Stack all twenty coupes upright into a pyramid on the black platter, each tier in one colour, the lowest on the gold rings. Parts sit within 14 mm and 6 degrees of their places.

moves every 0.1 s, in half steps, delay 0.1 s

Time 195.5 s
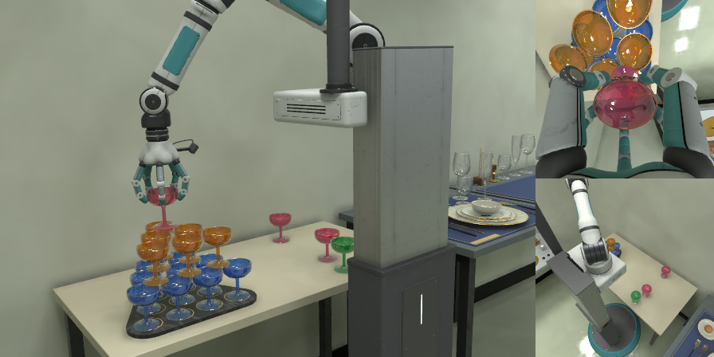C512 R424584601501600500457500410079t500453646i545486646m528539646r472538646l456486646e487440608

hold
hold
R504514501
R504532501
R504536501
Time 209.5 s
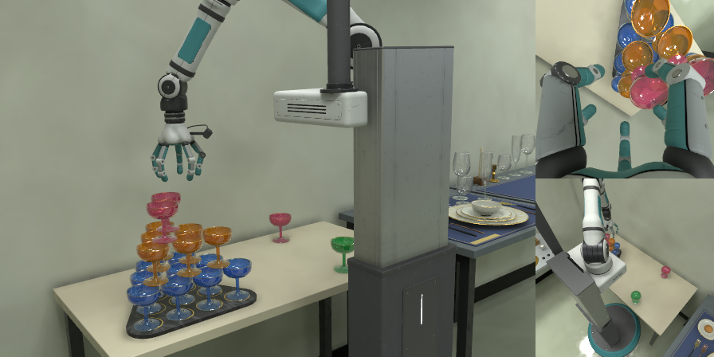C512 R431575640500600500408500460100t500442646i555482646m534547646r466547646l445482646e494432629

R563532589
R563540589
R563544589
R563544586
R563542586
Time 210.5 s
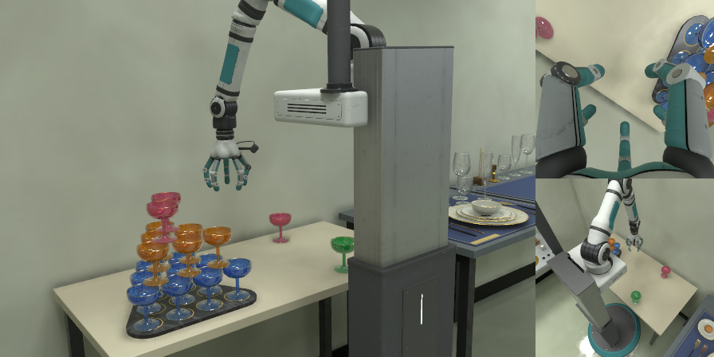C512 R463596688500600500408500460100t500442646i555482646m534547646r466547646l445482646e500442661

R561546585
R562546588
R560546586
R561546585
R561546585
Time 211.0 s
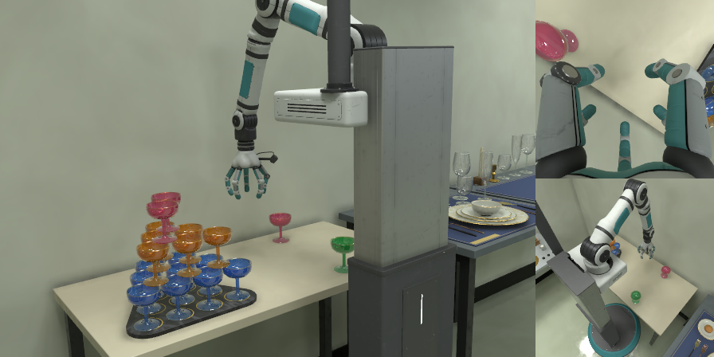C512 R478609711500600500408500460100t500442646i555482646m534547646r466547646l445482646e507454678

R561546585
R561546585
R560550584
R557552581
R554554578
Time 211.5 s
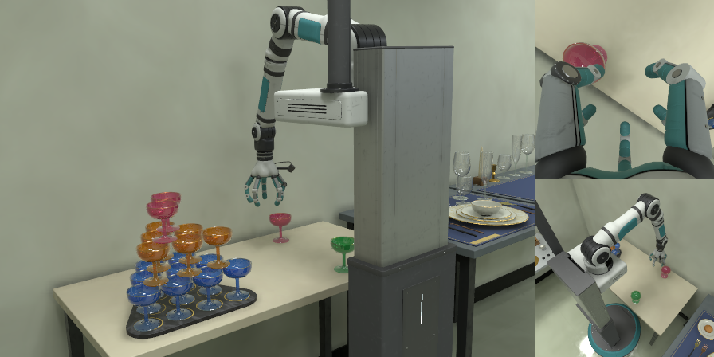C512 R494622734500600500408500460100t500442646i555482646m534547646r466547646l445482646e518469692

R547548568
R539540553
R526526534
R516516519
R506506508
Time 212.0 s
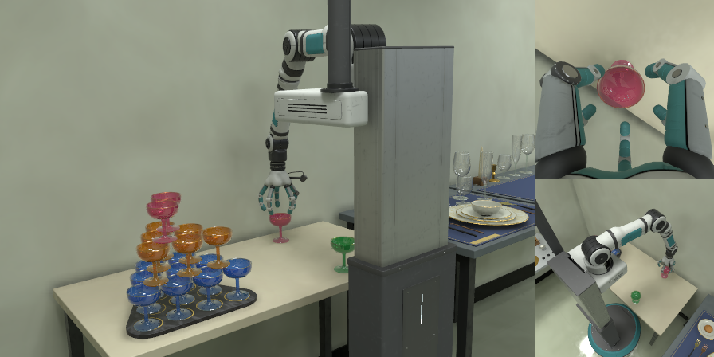C512 R505635751500600500408500460100t500442646i555482646m534547646r466547646l445482646e527487699

hold
hold
hold
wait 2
R500500497
hold
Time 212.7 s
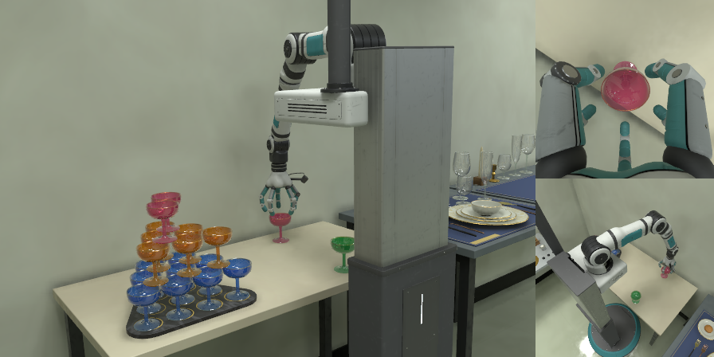C512 R505635752500600500408500460100t500442646i555482646m534547646r466547646l445482646e527487699

R500498497
hold
hold
R501520498t500501500i499500500m499499500r501499500l501501500
R501542498t500504500i495502500m497495500r503495500l505502500
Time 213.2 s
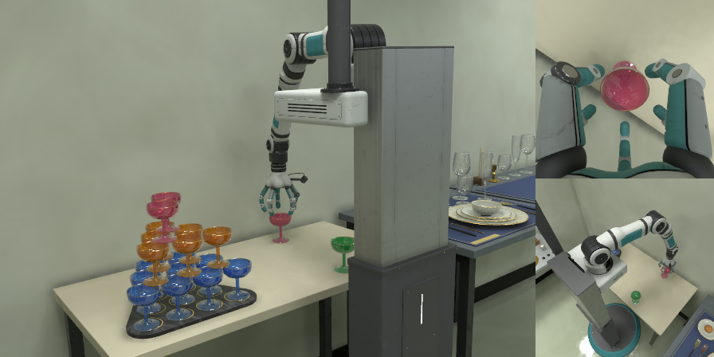C512 R505635751500600500408500460100t500442646i555482646m534547646r466547646l445482646e526487699

R500546497t500501500i498500500m499498500r501499500l501501500
R500532500500500500500t500502500i497501500m499498500r501498500l502501500
R501518498t500508499i490503499m494492499r506491499l510503499
Rt500501500i499500500m500499500r500499500l501500500
hold
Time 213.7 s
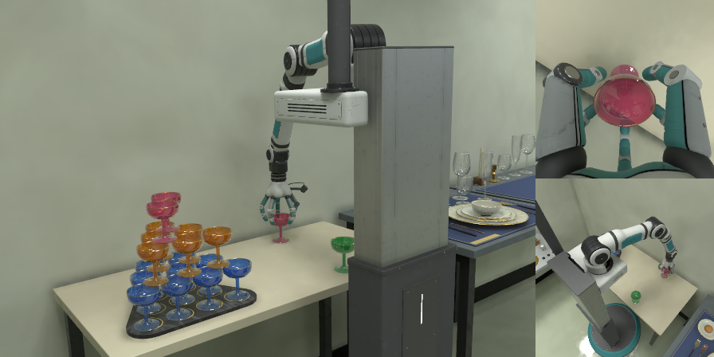C512 R505645751500600500408500460085t500449646i548484646m529541646r470540646l452484646e526497699

Rt500501501i499500501m500500501r500500501l500500501
Rt500504501i495502501m497496501r503496501l504502501
Ri495502500m497496500r503496500l505502500
Rt500505500i495502500m497496500r503496500l505502500
Ri495502499m497497499r503496499l504501499
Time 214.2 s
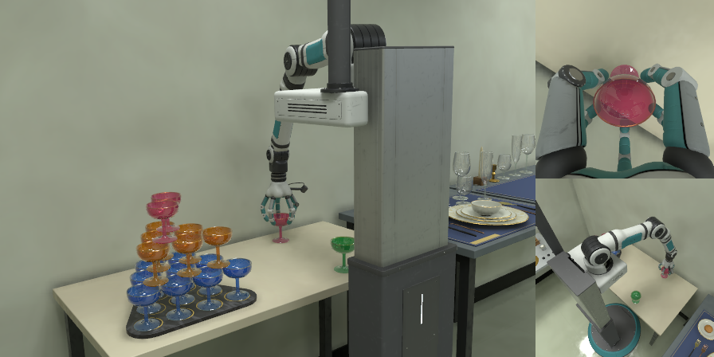C512 R505645751500600500408500460082t500451647i547485647m529539647r471540647l453485647e526497699

Rt500509498i486504497m492490497r509489497l513504497
Rt500515496i478506494m488483495r514482494l521506494
Rt500516496i477507493m487482494r514481493l522507494
R501494498l521507494
R501484498t500515496r513482494l520507494
R501472498t500514496
R500458494i479506494m489484495l519507495
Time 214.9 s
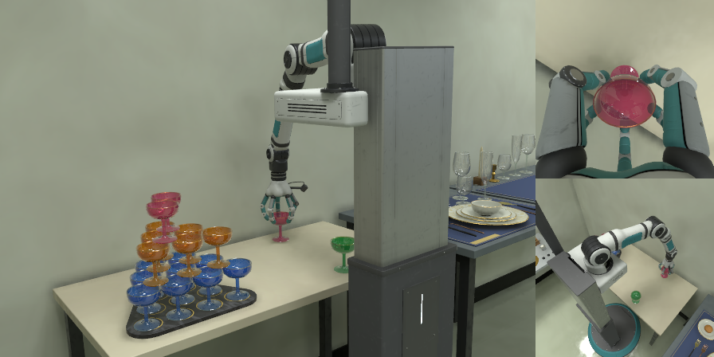C512 R505643751500600500408500460079t500452646i545486647m527538646r472539646l455485646e526496699

R496442489
R487430470
R479422450500498500500t500515496i478506493m488483494l520507494
R471420433
R466424423498496499500
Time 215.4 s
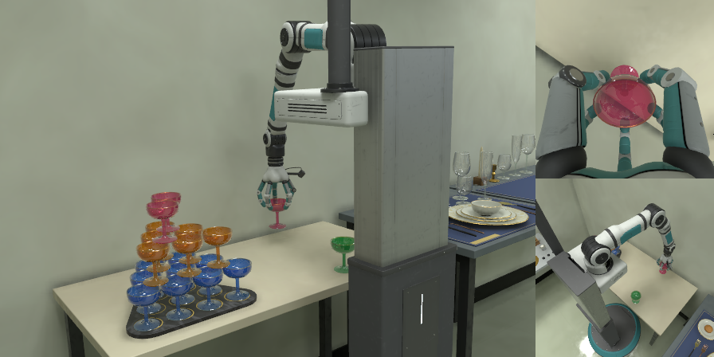C512 R502626744500600501409500460079t500452646i545486646m528538646r472539646l455486646e524478697

R463434415
R461442411497496500500
R459450406499494502500
R459456404500494500500
R459458404500494500500
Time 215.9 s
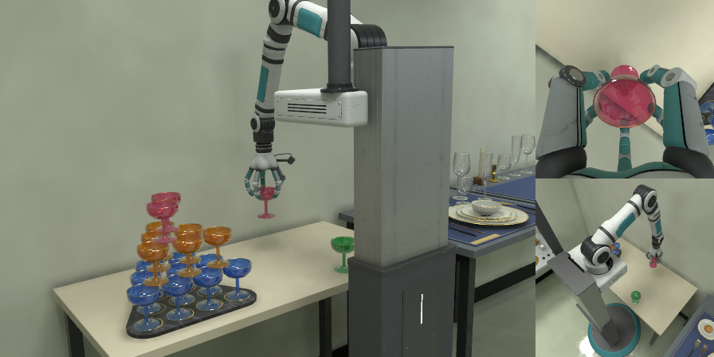C512 R491611720500600500410500456079t500452646i545486646m528538646r472539646l455486646e516457686

R459456404497492500500
R459454404497492500500
R458454405500492500500
R458454405500492500500
R461454405499492502500
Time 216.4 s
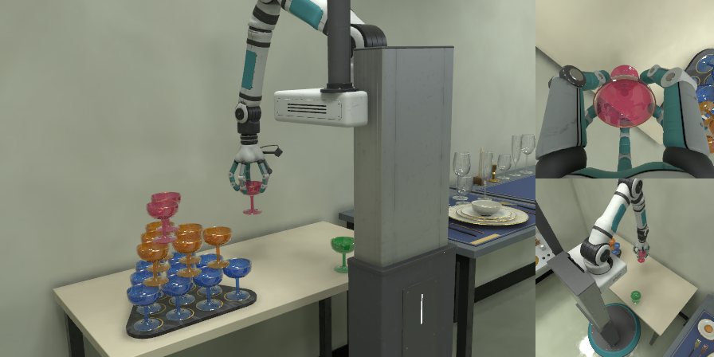C512 R478598692501600501414501449079t500452646i545486646m528538646r472539646l455486646e506441667

R461456405499492502500r512481494l520508494
R461458405497492500500
R459458404497492500500
R459458404499490502500
R459458404500490500500
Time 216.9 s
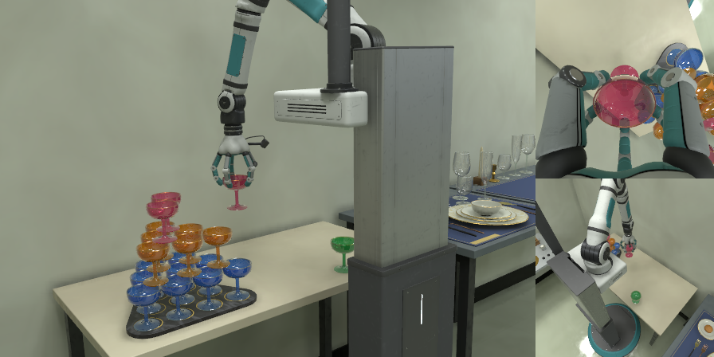C512 R467588666500600500418500443079t500452646i545486646m527538646r472539646l455486646e502431648

R459458404500492500500
R459456404497494500500
R459458404497494500500
R458466402499492502500
R456480401499492502500
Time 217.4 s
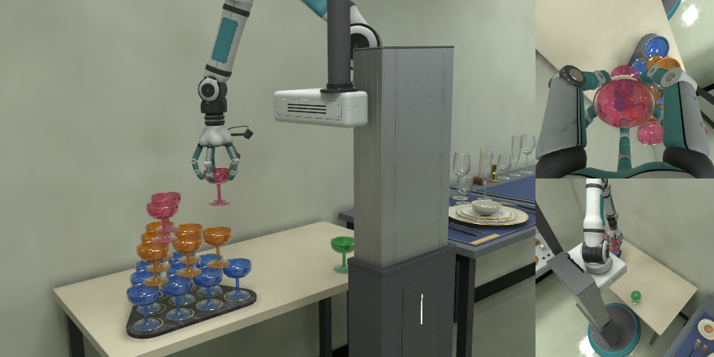C512 R456577640500600500422500437079t500452646i545486646m527538646r472539646l455486646e502424630

R456498401
R459512406500496500500i478505494
R467522419500496500500
R476526437499496502500
R486522461
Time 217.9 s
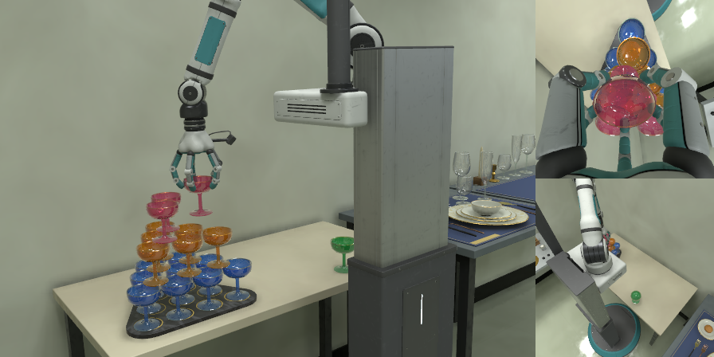C512 R446580619501600501424501434079t500452646i545486646m527538646r472539646l455486646e497428619

R493516481
R498508493
R501500498
hold
hold
hold
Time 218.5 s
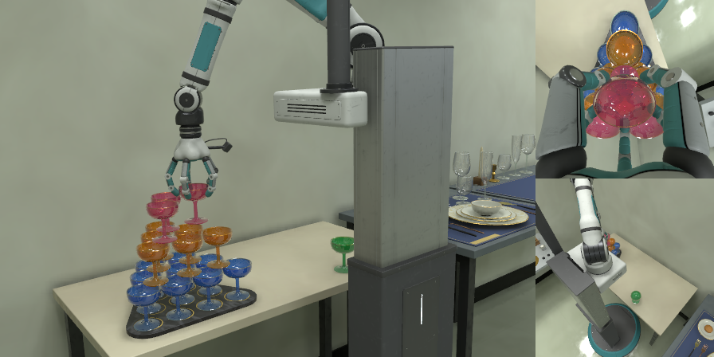C512 R444584615500600500425500434079t500452646i545486646m527538646r472539646l455486646e494431616

hold
R504498501
hold
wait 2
R504514498500498500500
R504530498
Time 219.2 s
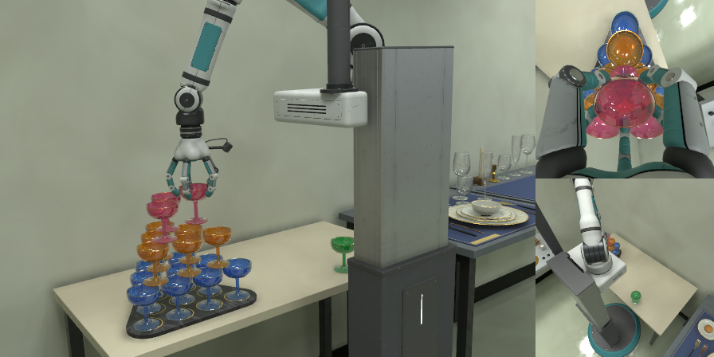C512 R444585615500600500425500434079t500452646i545486646m527538646r472539646l455486646e493432616

R504532498
R503524500
R504514501
R503508500t500511497i483503496m491487496r509486496l515506496
Rt500504499i494501499m497496499r503495499l505502499
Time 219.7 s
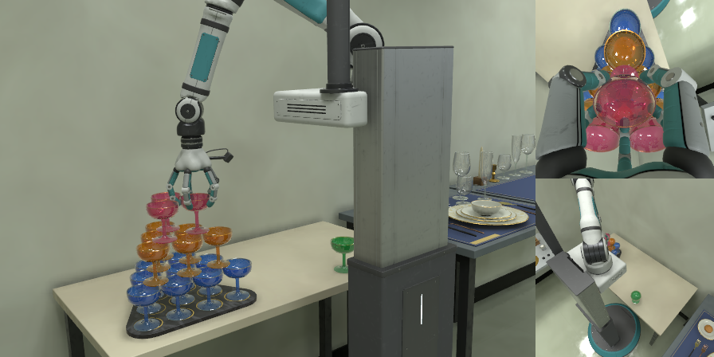C512 R444591615500600500425500433079t500452646i545485646m527538646r472539646l455486646e489436616

Rt500499500i501500500m500501500r500501500l499500500
hold
Rm500501500r500501500
Rt500499500i500499500r499500500l499500500
Rt500497500i502499500m502502500r498502500l497499500
Rt500496500i503499500m502503500r498502500l497499500
Ri503499500m502502500
Rt500499500m501502500l498499500
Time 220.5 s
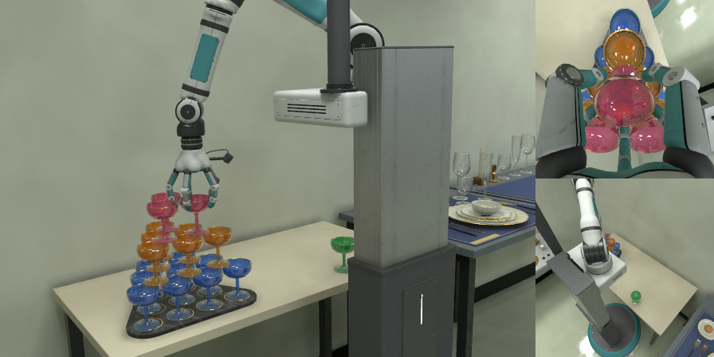C512 R444591615500600500425500433089t500446646i550484647m530542646r469542646l451484646e489437616

Rm501501500
R503486500
R504472501
R507458501
R513448506t500499500i502499500m502502500r499502500l498499500
R535444517t500495500i505498500m504505500r497505500l495498500
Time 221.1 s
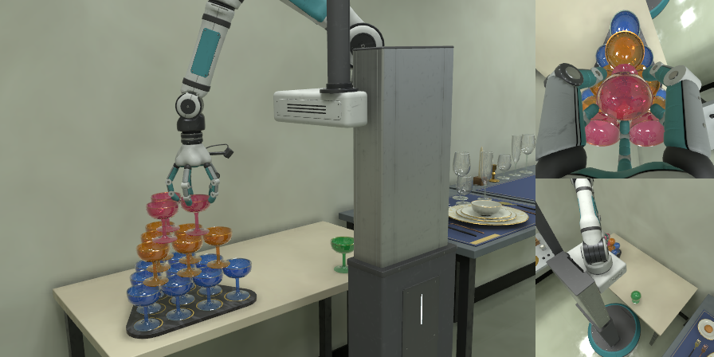C512 R445585615500600500426500433090t500446646i550484647m531542646r469543646l450484646e494431616

R560446531
R582466542
R594488547
R597514547
R594534547
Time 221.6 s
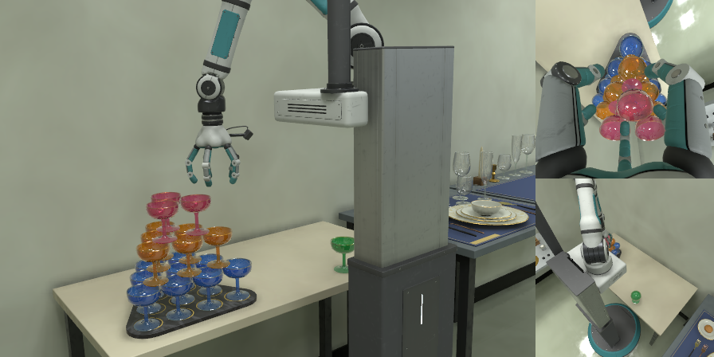C512 R463577625499600500425499433100t500442646i555482647m534547646r466547646l445482646e505421623

R594546547
R593550546
R593552546
R591554547
R591556545
